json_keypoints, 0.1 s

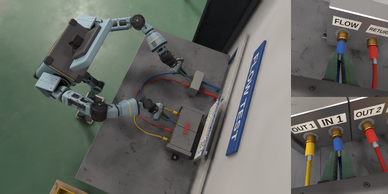R 791 -99 66, 80 1 -61, 1 -100 0, 10. L 792 273 66, 79 -2 -61, -3 -100 0, 10. Base. Camera 774 -671 1737, -10 37 -93, 93 37 5
{"right": {"points": [695.8, -100.2, 139.2, 791.1, -84.5, 66.5, 791.3, -114.3, 66.5]}, "left": {"points": [697.0, 275.6, 139.8, 791.4, 258.2, 66.2, 792.2, 288.1, 66.2]}, "base": [0.0, 0.0, 0.000]}

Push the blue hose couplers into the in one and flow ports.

{"right": {"points": [713.4, -104.8, 133.4, 810.0, -94.2, 62.3, 810.1, -114.6, 62.3]}, "left": {"points": [713.6, 275.8, 135.0, 809.4, 263.8, 62.9, 809.9, 284.3, 63.1]}}
